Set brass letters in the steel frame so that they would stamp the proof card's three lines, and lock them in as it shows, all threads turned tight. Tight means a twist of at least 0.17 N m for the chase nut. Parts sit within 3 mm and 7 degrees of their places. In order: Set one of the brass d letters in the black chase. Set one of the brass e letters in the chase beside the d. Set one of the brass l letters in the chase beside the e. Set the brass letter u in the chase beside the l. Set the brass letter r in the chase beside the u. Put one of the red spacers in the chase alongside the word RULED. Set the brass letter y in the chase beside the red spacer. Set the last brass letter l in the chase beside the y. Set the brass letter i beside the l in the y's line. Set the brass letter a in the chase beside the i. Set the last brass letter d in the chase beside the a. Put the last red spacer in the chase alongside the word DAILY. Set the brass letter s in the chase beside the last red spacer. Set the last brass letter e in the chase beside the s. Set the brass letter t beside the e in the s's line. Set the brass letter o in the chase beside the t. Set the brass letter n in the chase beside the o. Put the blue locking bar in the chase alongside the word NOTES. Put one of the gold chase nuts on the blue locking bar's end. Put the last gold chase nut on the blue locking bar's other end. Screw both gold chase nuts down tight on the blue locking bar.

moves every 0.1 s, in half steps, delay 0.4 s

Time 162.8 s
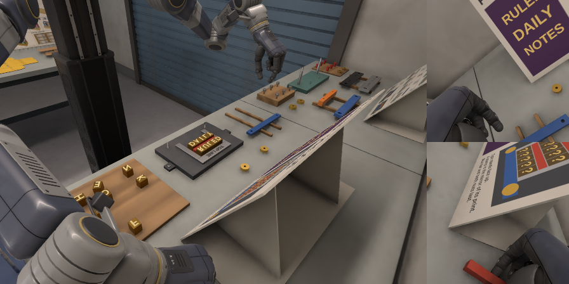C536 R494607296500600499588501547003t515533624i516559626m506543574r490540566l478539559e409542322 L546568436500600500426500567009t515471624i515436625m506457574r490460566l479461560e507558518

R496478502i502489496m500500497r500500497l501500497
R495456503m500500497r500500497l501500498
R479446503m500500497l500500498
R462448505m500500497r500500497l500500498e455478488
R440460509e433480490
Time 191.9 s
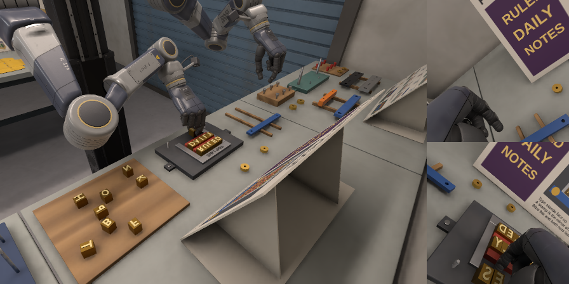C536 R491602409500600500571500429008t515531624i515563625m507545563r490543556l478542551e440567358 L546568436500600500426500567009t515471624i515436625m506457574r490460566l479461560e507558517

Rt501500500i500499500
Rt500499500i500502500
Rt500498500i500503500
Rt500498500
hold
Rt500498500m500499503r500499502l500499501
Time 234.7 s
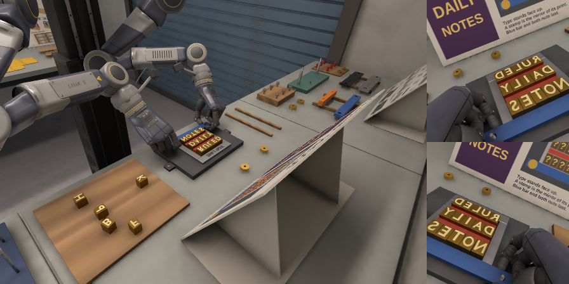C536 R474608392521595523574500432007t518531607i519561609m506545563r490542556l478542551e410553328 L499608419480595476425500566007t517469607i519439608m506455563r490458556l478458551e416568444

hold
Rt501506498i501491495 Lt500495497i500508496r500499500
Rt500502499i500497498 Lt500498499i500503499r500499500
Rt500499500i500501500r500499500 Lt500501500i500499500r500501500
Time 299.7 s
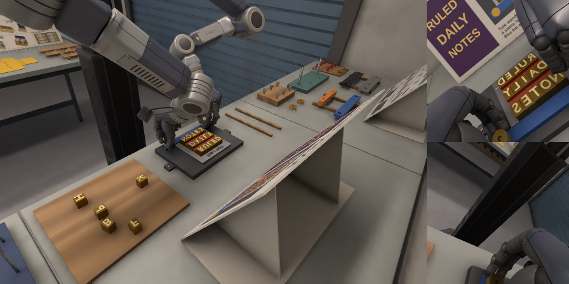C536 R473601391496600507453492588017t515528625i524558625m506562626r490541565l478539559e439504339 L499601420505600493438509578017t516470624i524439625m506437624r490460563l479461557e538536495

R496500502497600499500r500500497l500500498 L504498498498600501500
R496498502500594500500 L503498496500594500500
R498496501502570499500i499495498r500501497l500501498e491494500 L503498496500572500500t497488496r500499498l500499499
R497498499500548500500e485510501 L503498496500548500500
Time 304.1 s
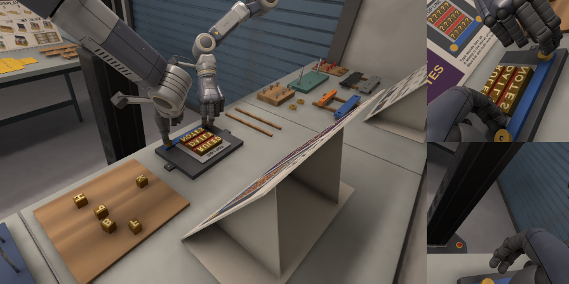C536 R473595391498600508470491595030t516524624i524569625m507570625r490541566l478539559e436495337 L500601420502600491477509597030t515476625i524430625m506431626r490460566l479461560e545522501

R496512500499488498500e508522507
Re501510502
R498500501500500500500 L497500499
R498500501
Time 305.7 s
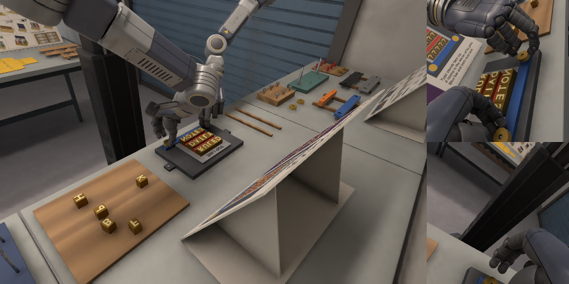C536 R473598391495600506443492581030t516524624i524569625m507570625r490541566l478539559e442503340 L500602421498600491515509598018t516470624i523436624m506437624r490460564l479461557e551508496

R497498504499604498500 L499498498500600500500t498489498i499505499m500503499l500500498e488514424
R497498504501594497500 L499498498500592500500i499506498r500499497l500499498e485532436
R500498504501576497500e506480499 L499498498501574502500m500504498e486538456
R500498504500554500500e502500499 L499500498501552502500t499490497l500499499e487530468
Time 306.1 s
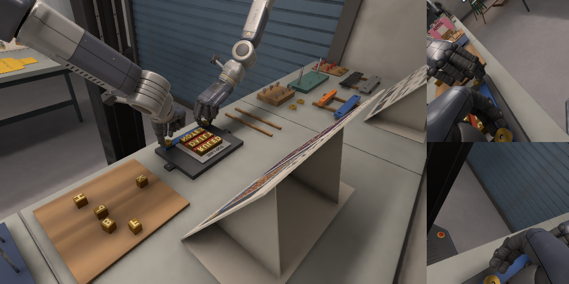C536 R473598391501600508524492597030t516524624i524569625m507570625r490541566l478539559e417501333 L500601420493600495583509556017t517470624i524436625m506438624r490460561l479460554e553495479

R497500504498540501500 L500500500500538500500
R496500502498536501500e476526500 L500498500499536498500t499491497r500499499l500499499
R499498503500536500500 L500498500499536498500t499492497
R499498503500536500500 L497498499500536500500t499495499i499506499m500504499r499498499
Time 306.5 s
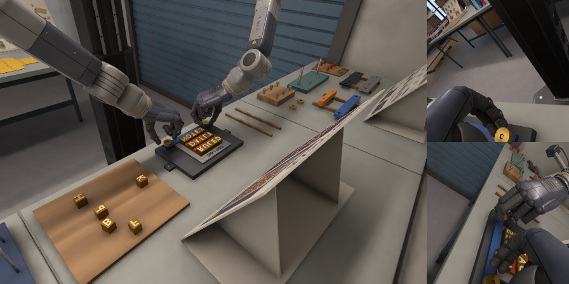C536 R473598391507600506581491558030t516524624i524569625m507570625r490541566l478539559e411495332 L500601420491600501599509492017t515468624i523435625m506438625r490459557l479460552e551500466

R502498504499552498500e444576518 L500500500500552500500
R504500505499580498500 L500500500500578500500t499494498e463512431
R502500504500602500500 L497498499500578500500t500492498i499507498m500506498e464522442
R502498504498608501500 L500500500501544497500
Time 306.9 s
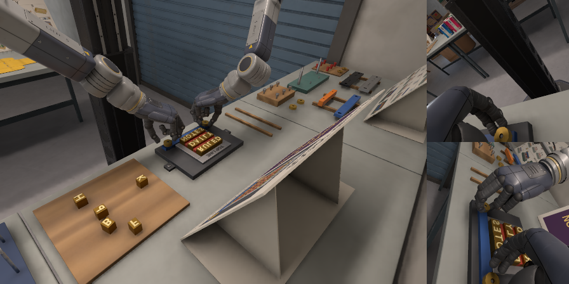C536 R472598391508600503594492532030t516524624i524569625m507570625r490541566l478539559e407500332 L500601420492600503593509465017t515468624i524435625m506437625r490459556l478459551e548502458

R504498503498608501500e509656604 Li499508498
R505498502498610501500e551630602
R504500503498596501500e552602601
R502500504498556501500 L503500501
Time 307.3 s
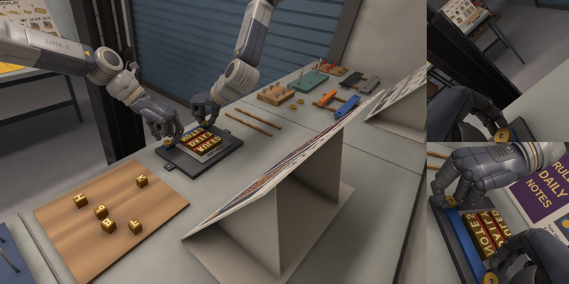C536 R472598391509600499597491477030t516524624i524569625m507570625r490541566l478539559e395523340 L500601420494600507566509425017t515468624i523435626m506437625r490457556l478458551e542504446

hold
R498500501 L501500502500500500500
L503500501
hold
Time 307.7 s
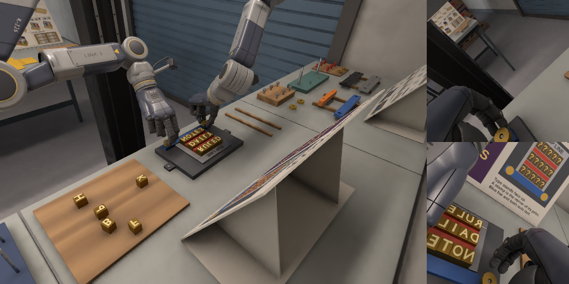C536 R473598392505600494553492416030t516524624i524569625m507570625r490541566l478539559e401552362 L500601420495600507561509422017t514468624i524435626m506437625r490457556l478458551e541505445

hold
hold
R501500502
hold
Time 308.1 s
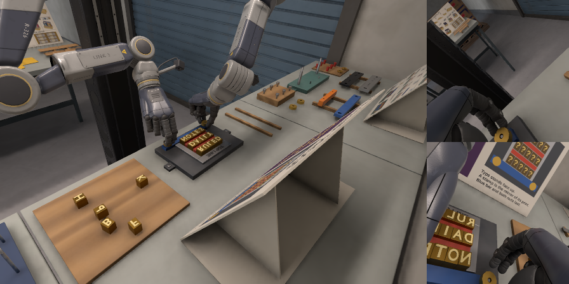C536 R472598392504600493546492412030t516524624i524569625m507570625r490541566l478539559e401554365 L500601420495600508561509421017t514468624i524435626m506437625r490457556l478458551e541505445

R501500502 Lt502492498m500506497
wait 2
R500504500500494500500 L503492501500492500500t501495498i499505498m500504498
R500506500500482500500 L503486501500480500500t500499500i500501500m500501500
R498500501500450500500 L503484501499448498500t500501500i500499500m500499500
R496496502500416500500 L502488504499414498500t500503500i500497500m500497500
R495496503500398500500 L500494504498398501500t500505500i500495500m500496500
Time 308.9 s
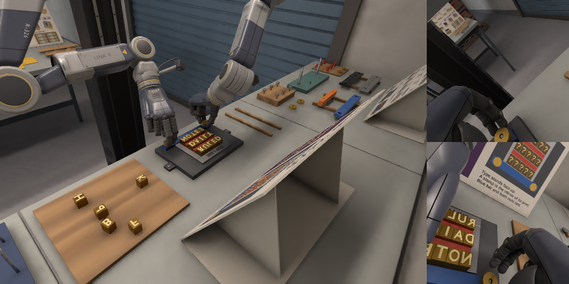C536 R473598392504600493546492412030t516524624i524569625m507570625r490541566l478539559e402554365 L500601420495600507561509421017t515468624i524435626m506437625r490457556l478458551e541505445

R493498503500394500500e508340396 L498498505498394501500t500506500i500496500m500495500r500502502l500501501
R493498503500396500500e514344422 L498498505500394500500t500505500r500502506l501502505
R494498501502396499500e520356449 L498498505501394502500r500500505l500501504
R496498500502396499500 L495498504498394501500r500500503l500501503
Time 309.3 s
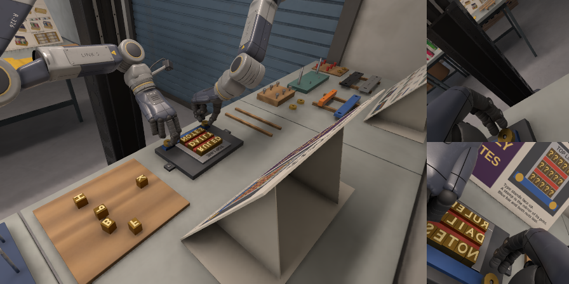C536 R473599391507600494575491434030t516524624i524569625m507570625r490541566l478539559e401542351 L500599420493600505586508449019t515469624i524434626m506436625r490457556l478458551e547503455

R496498497502398499500 L495498504498398501500r500500502l500500502
R496500497501414502500 L497498504498416501500r500500502
R496500497501434502500 L497498504498434501500r500500502l501500502
R499500498502444499500 L496498502500444500500r500500502
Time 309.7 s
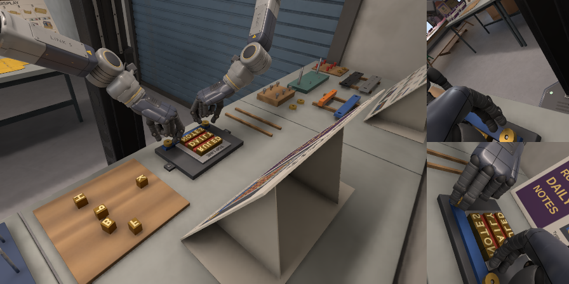C536 R473599391509600500599491506030t516524624i524569625m507570625r490541566l478539559e403510334 L500599420492600499597508525029t514475624i524430626m506431625r490459561l478460555e553502479

R499498498502444499500 L496498500498444501500r500500502l500500502e500494487
R499498498500438500500 L496498500497438499500r500500502l500500502e497528517
R502500499500434500500 L497502504501434497500e494556538
R501500502500428500500 L499502507502428499500r500501501e489570536
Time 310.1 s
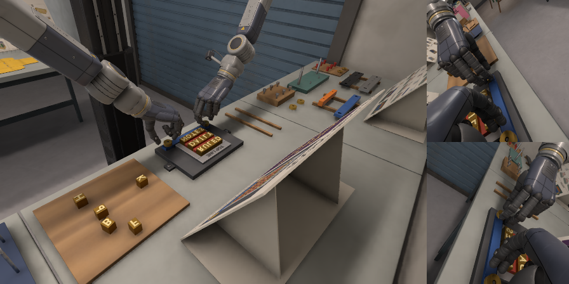C536 R472599391506600505576492564030t516524624i524569625m507570625r490541566l478539559e413495332 L500599420494600493562509578030t514476624i524430626m506431625r490459563l478460557e553497488

R501500502502414499500e562518515 L497500504500414500500
R500498500502402499500e565538520 L496502502499412498500
R499500498500398500500e578538529 L496512502501436497500
R499500498498396501500 L497518499502466499500
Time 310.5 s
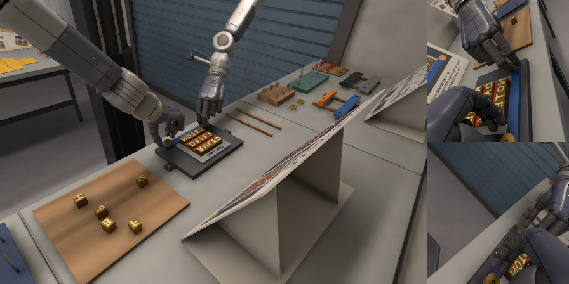C536 R473599391503600508539492592030t516524624i524569625m507570625r490541566l478539559e421493333 L499598420498600491521509597030t514476624i524430626m506431625r490459565l478461559e553501490

R501500502498396501500e594522548 L499512498499486498500
R502502504499406503500
R499512503499438503500
R496518502500468500500
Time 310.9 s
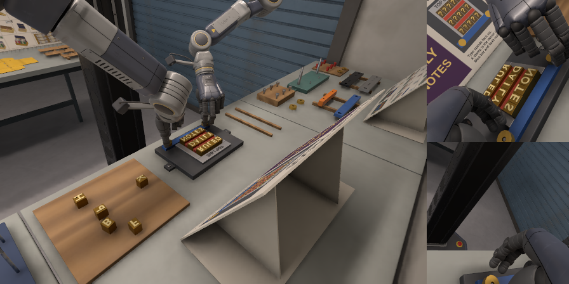C536 R473599391498600509471491595030t516524624i524569625m507570625r490541566l478539559e435499337 L499600421502600492465508593030t514476624i524430626m506431625r490460566l478461559e546522495

R496512500500486500500 L497498499
hold
hold
hold
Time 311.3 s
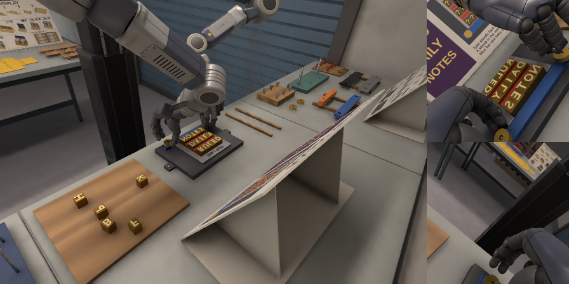C536 R474600391493600505419491558030t516524624i524569625m507570625r490541566l478539559e452502346 L500601421503600492459509591030t514476624i524430626m506431625r490460566l478461559e545526495

hold
hold
R496500502
hold
